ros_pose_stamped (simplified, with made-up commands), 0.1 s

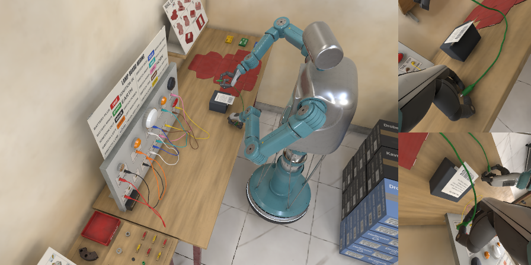R 554 -134 200, 97 16 -18, -24 66 -71, 1, tips 19 35 106, 19 56 109, 6 45 62. L 399 8 -5, 0 0 -100, -94 35 0, 12, tips 17 -28 106, 17 -66 107, 7 -44 74. Base. Camera 242 1184 1329, 20 -61 -77, -95 -32 0
right_pose: {position: {x: 0.5542, y: -0.1342, z: 0.1996}, orientation: {x: -0.357, y: 0.681, z: -0.201, w: 0.607}}
right_gripper: {position: 0.0009}
right_thumb: {thumb_x: 0.0186, thumb_y: 0.0349, thumb_z: 0.1063}
right_index: {index_x: 0.0185, index_y: 0.0563, index_z: 0.1085}
right_middle: {middle_x: 0.0063, middle_y: 0.0454, middle_z: 0.0623}
left_pose: {position: {x: 0.3993, y: 0.0078, z: -0.0048}, orientation: {x: -0.570, y: 0.822, z: 0.000, w: 0.001}}
left_gripper: {position: 0.0117}
left_thumb: {thumb_x: 0.0173, thumb_y: -0.0279, thumb_z: 0.1063}
left_index: {index_x: 0.0175, index_y: -0.0656, index_z: 0.1071}
left_middle: {middle_x: 0.0066, middle_y: -0.0436, middle_z: 0.0739}
base: {forward: 0.0000, left: 0.0000, turn_left: 0.000}

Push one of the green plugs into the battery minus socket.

right_pose: {position: {x: 0.5546, y: -0.1344, z: 0.1994}, orientation: {x: -0.357, y: 0.681, z: -0.201, w: 0.607}}
right_gripper: {position: 0.0000}
right_thumb: {thumb_x: 0.0212, thumb_y: 0.0531, thumb_z: 0.0962}
right_index: {index_x: 0.0228, index_y: 0.0376, index_z: 0.0946}
right_middle: {middle_x: 0.0064, middle_y: 0.0454, middle_z: 0.0622}
left_pose: {position: {x: 0.3988, y: 0.0080, z: -0.0074}, orientation: {x: -0.569, y: 0.822, z: 0.002, w: 0.000}}
left_gripper: {position: 0.0048}
left_thumb: {thumb_x: 0.0173, thumb_y: -0.0329, thumb_z: 0.1063}
left_index: {index_x: 0.0175, index_y: -0.0616, index_z: 0.1081}
left_middle: {middle_x: 0.0066, middle_y: -0.0444, middle_z: 0.0733}
base: {forward: 0.0000, left: 0.0002, turn_left: 0.000}
